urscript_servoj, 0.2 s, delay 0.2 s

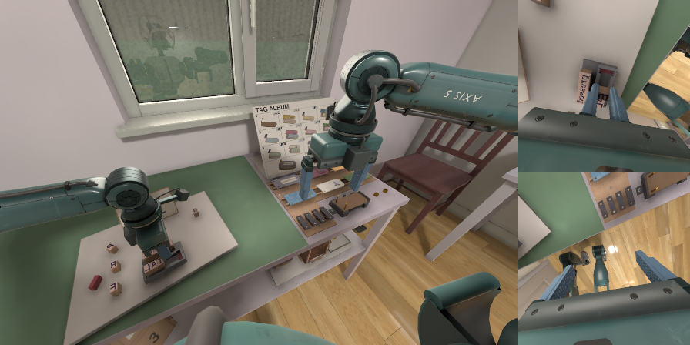R joints 120 60 -97 123 -67 98 -116, 346 -232 251, 0 0 -100, 0 -100 0, 110. L joints 93 44 -101 115 88 -81 3, 401 156 77, 0 0 -100, -93 -36 0, 19. Torso joints 291. Base. Camera 114 -20 494, 78 -19 -59, -23 -97 0
servoj([2.1015, 1.0546, -1.6946, 2.1537, -1.1659, 1.7085, -2.0300]) # right
rq_move(0) # right
servoj([1.6181, 0.7650, -1.7620, 2.0104, 1.5339, -1.4167, 0.0465]) # left
rq_move(210) # left
set_torso([0.291])
set_base([0.000, 0.000, 0.0000])

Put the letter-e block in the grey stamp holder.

servoj([2.1061, 1.0526, -1.6912, 2.1488, -1.1591, 1.7140, -2.0313]) # right
servoj([1.6252, 0.7520, -1.7730, 2.0019, 1.5359, -1.4056, 0.0423]) # left
rq_move(254) # left
set_torso([0.288])
